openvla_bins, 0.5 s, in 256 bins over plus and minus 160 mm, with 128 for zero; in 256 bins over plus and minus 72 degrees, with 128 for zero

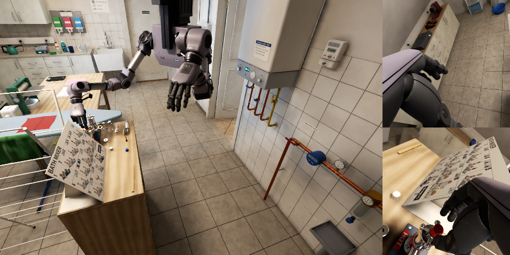R -685 -21 1168, 1 83 55, 33 52 -79, 32, tips 15 23 124, 23 71 125, 5 70 126, -11 40 64, -27 38 57. L -41 -101 680, -3 82 57, 51 -47 72, 96, tips 15 12 123, 26 -105 124, 5 -106 125, -16 -106 122, -40 -102 103. Base. Camera 831, 3 -82 -57

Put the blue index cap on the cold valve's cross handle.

128 126 127 128 128 128 89 128 128 128 128 128 128 128 128 128 128 128 128 128 128 129 128 128 128 128 128 128 255 128 128 128 128 128 128 128 128 128 128 128 128 128 128 128 128 128 128
